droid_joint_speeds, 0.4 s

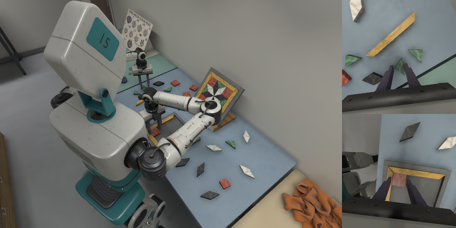R joints 92 14 -97 113 -91 83 29, 328 2 45, 0 0 -100, 94 -34 0, 54. L joints 89 33 -100 53 96 -81 -115, 606 311 22, 0 0 -100, -70 71 0, 38. Torso joints 359. Camera -171 -483 927, 54 40 -74, 57 -82 -2

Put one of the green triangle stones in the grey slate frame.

[0.14, 0.38, 0.04, 0.24, 0.13, 0.04, -0.07, 0.62, 0.01, 0.00, 0.00, 0.00, 0.00, -0.01, 0.00, 0.77, -0.004]
